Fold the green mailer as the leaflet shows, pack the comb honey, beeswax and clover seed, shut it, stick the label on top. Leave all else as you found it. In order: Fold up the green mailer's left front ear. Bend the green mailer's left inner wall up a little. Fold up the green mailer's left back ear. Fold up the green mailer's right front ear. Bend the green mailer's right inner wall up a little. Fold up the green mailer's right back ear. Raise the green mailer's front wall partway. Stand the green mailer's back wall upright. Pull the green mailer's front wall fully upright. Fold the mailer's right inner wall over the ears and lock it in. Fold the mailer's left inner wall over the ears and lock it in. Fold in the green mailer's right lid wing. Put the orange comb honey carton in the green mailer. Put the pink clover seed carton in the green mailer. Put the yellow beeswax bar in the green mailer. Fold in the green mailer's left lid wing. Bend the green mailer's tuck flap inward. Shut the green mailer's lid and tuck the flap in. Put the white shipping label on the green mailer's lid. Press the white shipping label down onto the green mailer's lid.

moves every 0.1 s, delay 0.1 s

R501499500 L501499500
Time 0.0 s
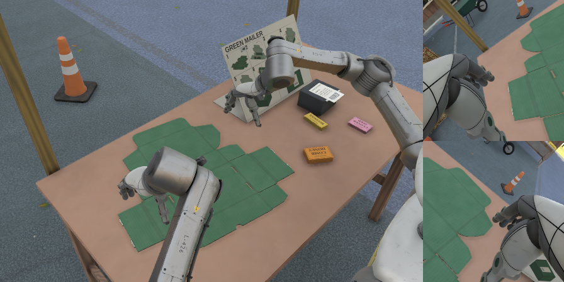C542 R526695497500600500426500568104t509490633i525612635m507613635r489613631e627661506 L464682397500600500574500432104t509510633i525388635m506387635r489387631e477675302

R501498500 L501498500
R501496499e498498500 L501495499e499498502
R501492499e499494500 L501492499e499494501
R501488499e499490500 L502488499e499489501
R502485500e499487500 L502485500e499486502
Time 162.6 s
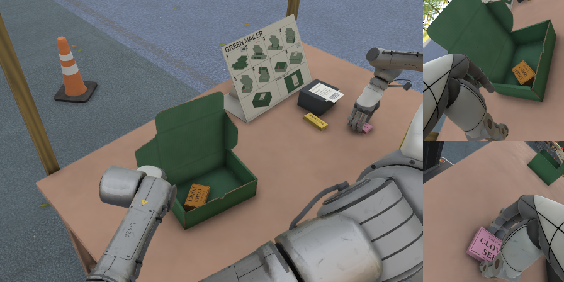C542 R643730529500600500426500433044t513519634i525579636m507579635r489579631e676636477 L465691406496599510476509403038t512487634i516411636m507453580r489456571e462629291

R500456499t500511498e521469501
R500451498t500511498
R498452496t500511498
R494456493500501501500t500511498
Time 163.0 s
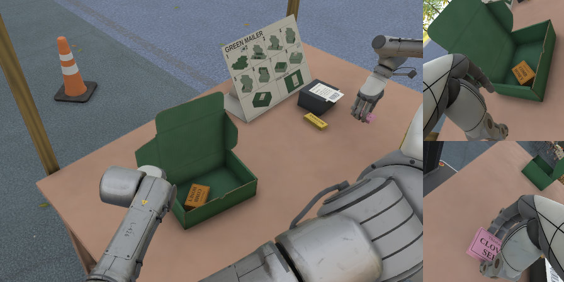C542 R643716529501600501426501433044t513519634i525579636m507579635r489579631e685625477 L465691406496599510476509403038t512487634i516411636m507453580r489456571e462629291

R487464488500503501500t499511499
R478476481500504500500t499511499r500498499
R469486472499506500500t499511499
R462494466499508501500t499511498e508489496
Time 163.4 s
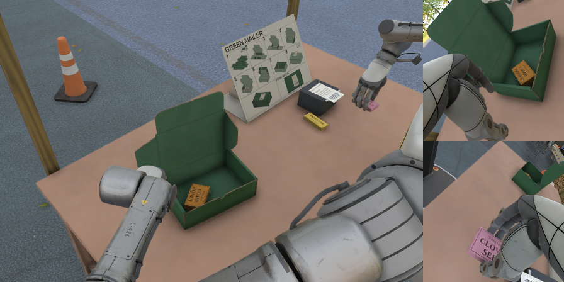C542 R638701525501600501424501435044t513519634i525579636m507579635r489578631e692614475 L465691406496599510476509403038t512487634i516411636m507453580r489456571e462629291

R459498463499508501500t499512498r500499500e506490497
R457499462500508501500t499512498
R456499461500509501500t499511498
R457498461500509501500t499511498
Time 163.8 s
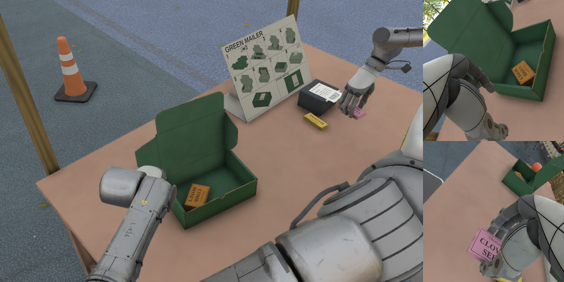C542 R622700511501600501417501444044t513519634i525579636m507579635r489579631e695610473 L465692406496599510476509403038t512487634i516411636m507453580r489456571e462629291

R457498462500509501500t499511498
R456499462500509501500t499511499
R456500462500508501500t499511499
R456499462500508501500t499511499
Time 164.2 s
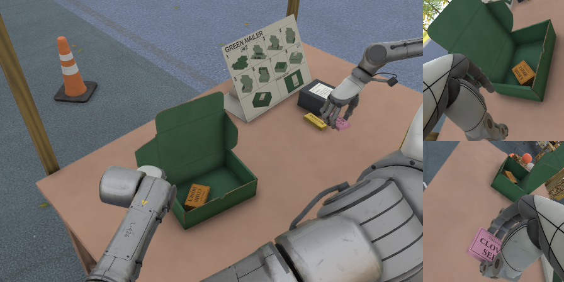C542 R604700495501600500411501455044t513519634i525579636m507579635r489579631e694611474 L465691406496599510476509403038t512487634i516411636m507453580r489456571e462629291

R456499462500509501500t499511498
R456498463501509501500t499511498
R456499462501508501500t499511498
R456499462500508502500t499511498
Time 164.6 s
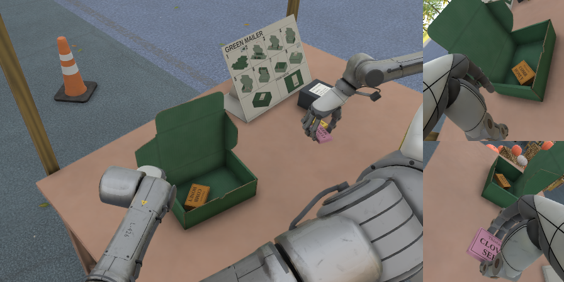C542 R586700480502600500406502466044t513519634i525579636m507579635r489579631e689620475 L465691406496599510476509403038t512487634i516411636m507453580r489456571e462629291

R457499462500509501500t499511498
R457499463500509501500t498511499
R457499463500509501500t498511499
R457499463500508501500t498511499
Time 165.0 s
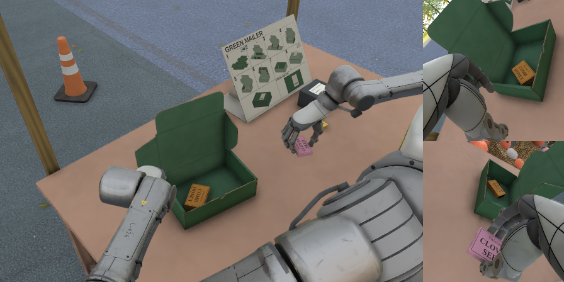C542 R567699465501600500402501478044t513519634i525579636m507579635r489579631e678641473 L465691406496599510476509403038t512487634i516411636m507453580r489456571e462629291

R456499464501508501500t498511498
R455499465501508500500t498511498
R455500467500509500500t498511498
R454499469500509501500t498511498
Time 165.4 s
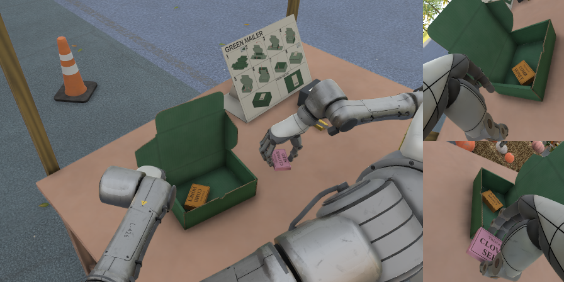C542 R549699450501600500400501490044t513519634i525579636m507579635r489579631e659660468 L465691406496599510476509403038t512487634i516411636m507453580r489456571e462629291

R453499471500508501500t498511498
R452500473501508501500t498511498
R451501479501508501500t498511498
R450502486500508500500t498511499
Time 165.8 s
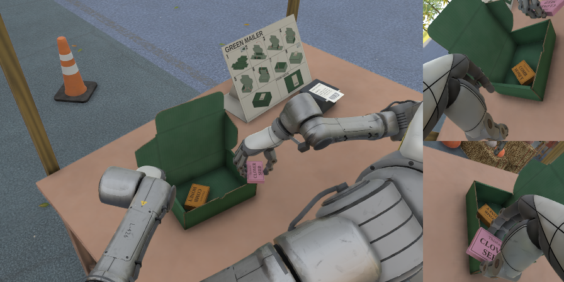C542 R529700438501600500400501503044t513519634i525579636m507579635r489579631e636672460 L465691406496599510476509403038t512487634i516411636m507453580r489456571e462629291

R449503495500508500500t498511499
R448504502500509501500t498511499
R447504507501509501500t498511498
R447505509501508501500t498511498
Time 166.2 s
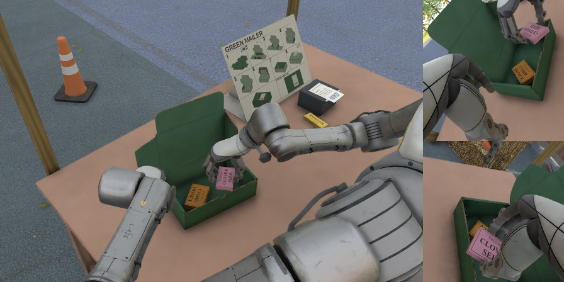C542 R507701435501600500401501515044t513519634i525579636m507579635r489579631e614674452 L465692406496599510476509403038t512487634i516411636m507453580r489456571e462629291

R459504508500506501500t498511498
R480502505t498511498
R496499503501501502500t497511498
Rt497511498
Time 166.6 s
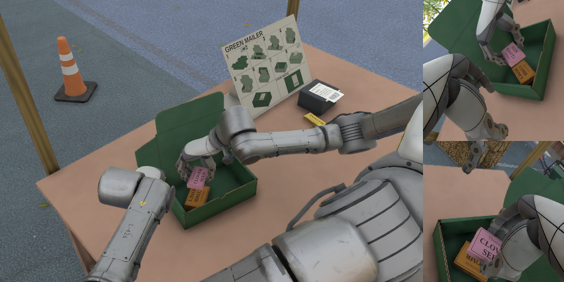C542 R490703437502600500403502523044t513519634i525579636m507579635r489579631e599671448 L464692406496599510476509403038t512487634i516411636m507453580r489456571e462629291

Rt497511498
R502500501t497511498
Rt497511498
Rt497511498m499497500
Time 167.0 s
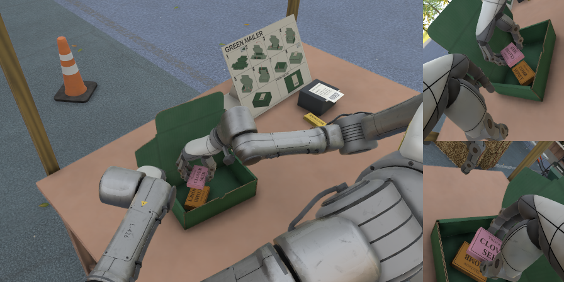C542 R490703438500600501403500523044t513519634i525579636m507579635r489579631e599672448 L465691406496599510476509403038t512487634i516411636m507453580r489456571e462629291

R503500501t497511498
Rt497511498
Rt497511498m500497499
R501499501t497511498
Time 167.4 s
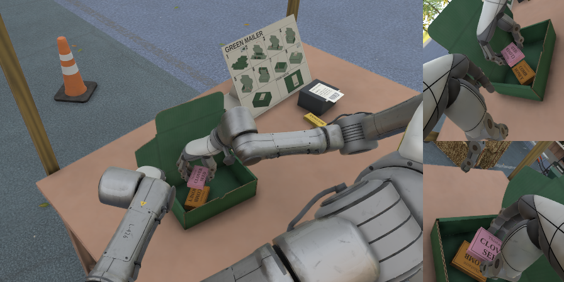C542 R490703438500600501403500524044t513519634i525579636m506579636r489579631e600672448 L465691406496599510476509403038t512487634i516411636m507453580r489456571e462629291

Rt497511498
R501500500t497511498
R501510500t497511498
R501525501t497511498r500498500
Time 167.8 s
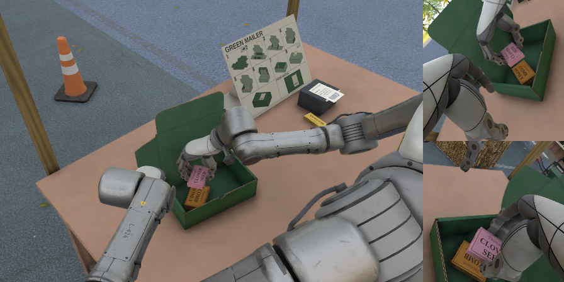C542 R490703439500600501403500524044t513519634i525579636m506579635r489579631e600672448 L465692406496599510476509403038t512487634i516411636m507453580r489456571e462629291

R500534503t496511498
R500535503t496511498
R501531502t496511498
R501526501t497509498i500495499
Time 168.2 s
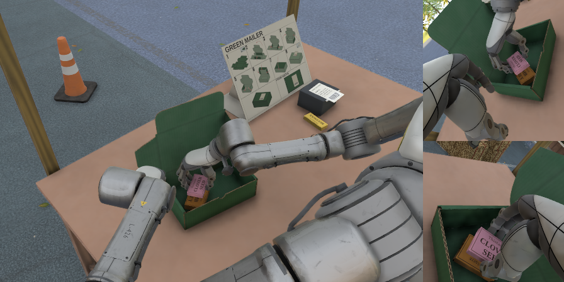C542 R490716439501600501403500523044t513519634i525579636m506579635r489578631e601674445 L465691406496599510476509403038t512487634i516411636m507453580r489456571e462629291

R501519501t499504500i500498500m500499500r500499500
R501513500t500500501i500501500m500501500r500501500
R501507500t500499500
Ri500501500m500501500r500501500
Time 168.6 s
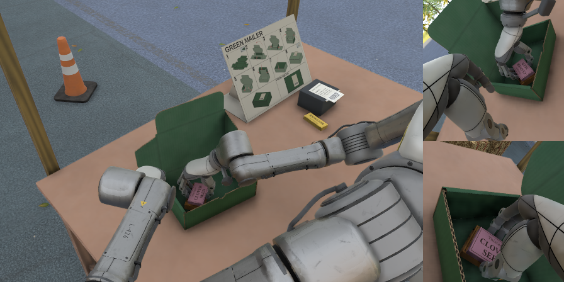C542 R490725440500600501403500523045t513517634i525579636m506579636r489579632e602676443 L465691406496599510476509403038t512487634i516411636m507453580r489456571e462629291

Rt500500499i500502500m500502500r500502500
Rt500499500i500504500m500503500r500503500
R502502500t499495500i500510500m500509500r500507500
Rt499494500i500513500m500511500r500508500
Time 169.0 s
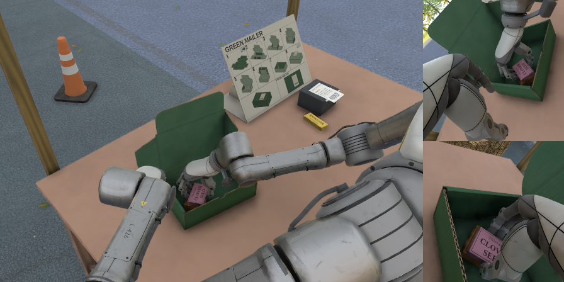C542 R489725440499600501403499523048t513516634i525579635m506580635r489581632e602676442 L465691406496599510476509403038t512487634i516411636m507453580r489456571e462629291

Rt499497500i500512500m500511500
Rt500501500i500504500m500508501
Ri500498500
Rm500498500
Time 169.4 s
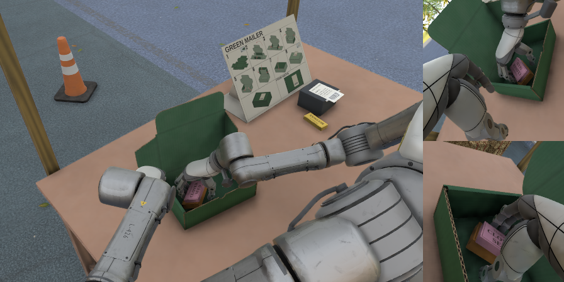C542 R490726440500600501403500523064t512511634i525592635m506592635r489589631e602676442 L465692406496599510476509403038t512487634i516411636m507453580r489456571e462629291

Rt500501500i500497500m500496500
Rm500496500
Rm500497500
hold
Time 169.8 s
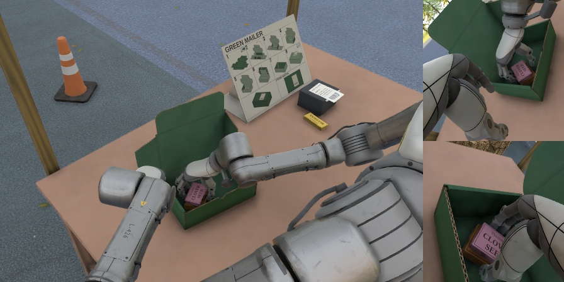C542 R490726440500600501403500523059t512513634i525588635m506589635r489589631e602676442 L465691406496599510476509403038t512487634i516411636m507453580r489456571e462629291

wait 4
R501498499
hold
hold
hold
R502485500t500497500i500503500m500503500r500503500
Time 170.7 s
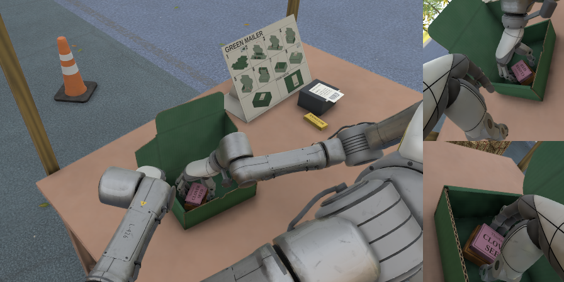C542 R490725440500600501403500523059t512513634i525588635m506588635r489589631e602676442 L465691406496599510476509403038t512487634i516411636m507453580r489456571e462629291

R502470500t499494500i500506500m500507500r500507500e497492511
R503455498t498491500i500510500m500510500r500509500e495489514
R505450496t498489500i500511500m500511500r500511500e494489513
R513453495499502500500t498489500i500511500m500511500r500511500
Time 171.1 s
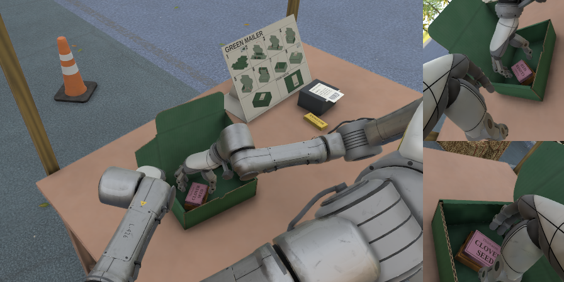C542 R490715439500600501403500524070t512508634i525594635m506594635r489595632e602674446 L465691406496599510476509403038t512487634i516411636m507453580r489456571e462629291

R524463494499503499500t498489500i500511500m500511500r500511500
R539479493500505499500t498490499i500507501m500511500r500510500
R551491494500506500500t499493499i500507500r500508500
R557497496500507500500
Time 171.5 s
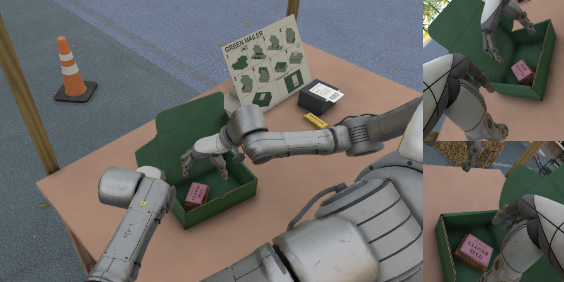C542 R499700437500600501404500528099t509494634i525609635m506609635r489609632e606674448 L465692406496599510476509403038t512487634i516411636m507453580r489456571e462629291

R557498500500507499500
R554499506500507499500
R553500513499507499500e545504502
R552501520499508499500e547500505
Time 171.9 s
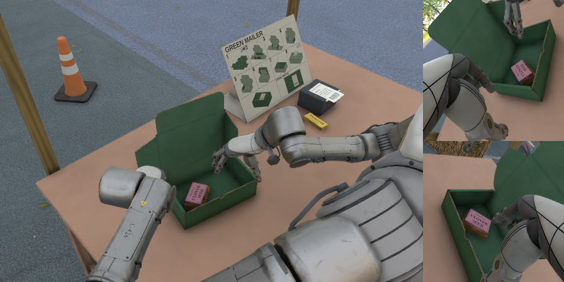C542 R521699437499600501407499537104t509490633i525610636m506612635r489614632e625680446 L465691406496599510476509403038t512487634i516411636m507453580r489456571e462629291

R551501525500508499500e548496506
R549500529500507499500
R546500532500507499500
R542501536500507499500
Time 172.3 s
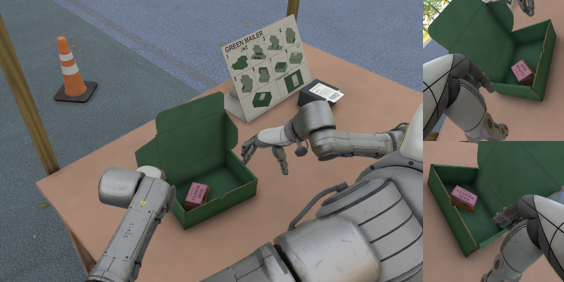C542 R541699447499600500412499547104t509490633i525610636m506612635r489614632e646679448 L465691406496599510476509403038t512487634i516411636m507453580r489456571e462629291

R538501540500507499500
R534500544500508500500
R531500546500508500500
R529501547500507500500
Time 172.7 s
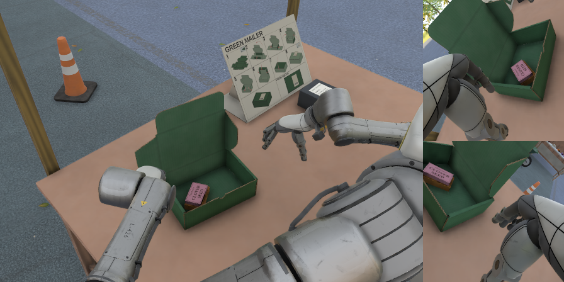C542 R557699463500600500417500556104t509490633i525610636m506612635r489614632e663673450 L465691406496599510476509403038t512487634i516411636m507453580r489456571e462629291

R528501548501507500500e525480511
R529500548501508500500
R529500548501508500500
R529500548500507500500
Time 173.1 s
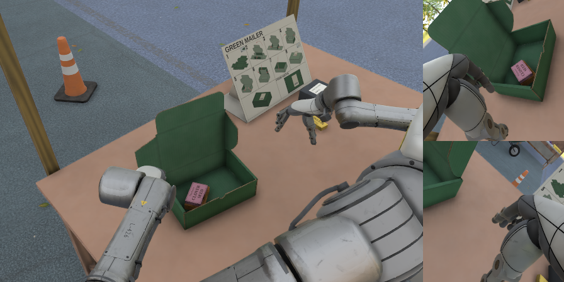C542 R569700483500600500423500564104t509490633i525610636m506612635r489614632e675666454 L465691406496599510476509403038t512487634i516411636m507453580r489456571e462629291

R528500548500507500500
R528500548501507500500
R528500548501508500500
R528500548501508500500
